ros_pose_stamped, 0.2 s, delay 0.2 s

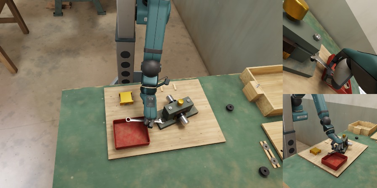R -2 -642 41, -14 -11 -98, 7 -99 10, 2, tips 18 34 106, 18 58 108, 7 44 66. Base. Camera -79 -972 725, 7 57 -82, 100 -3 7
pose: {position: {x: -0.0018, y: -0.6417, z: 0.0411}, orientation: {x: 0.995, y: 0.029, z: -0.073, w: 0.054}}
gripper: {position: 0.0020}
thumb: {thumb_x: 0.0179, thumb_y: 0.0340, thumb_z: 0.1059}
index: {index_x: 0.0183, index_y: 0.0577, index_z: 0.1079}
middle: {middle_x: 0.0066, middle_y: 0.0444, middle_z: 0.0658}
base: {forward: 0.0000, left: 0.0000, turn_left: 0.000}

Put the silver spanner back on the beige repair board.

pose: {position: {x: -0.0050, y: -0.6421, z: 0.0484}, orientation: {x: 0.995, y: 0.030, z: -0.073, w: 0.054}}
gripper: {position: 0.0000}
thumb: {thumb_x: 0.0186, thumb_y: 0.0364, thumb_z: 0.1050}
index: {index_x: 0.0193, index_y: 0.0537, index_z: 0.1059}
middle: {middle_x: 0.0066, middle_y: 0.0434, middle_z: 0.0679}
base: {forward: -0.0002, left: 0.0000, turn_left: 0.000}
